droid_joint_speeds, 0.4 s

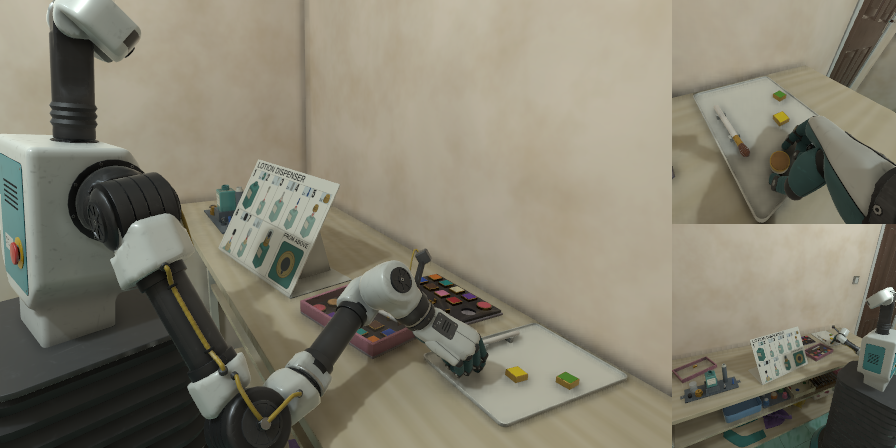R joints 10 33 111 -1 -85 93, 496 -451 20, 45 10 -89, 22 -98 0, 26, tips 15 19 124, 15 75 125, 6 44 74, -10 40 66, -21 39 60. Torso joints 256. Base. Camera -221 -853 534, 67 68 -30, 72 -70 1

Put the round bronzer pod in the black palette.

[0.00, 0.00, 0.00, 0.00, 0.00, 0.00, 0.84, 0.001, 0.017, 0.000, 0.001, -0.018, 0.000, 0.000, 0.000, 0.000, 0.000, 0.000, 0.000, 0.000, 0.000, 0.000, 0.000, 0.000, 0.000, 0.000]
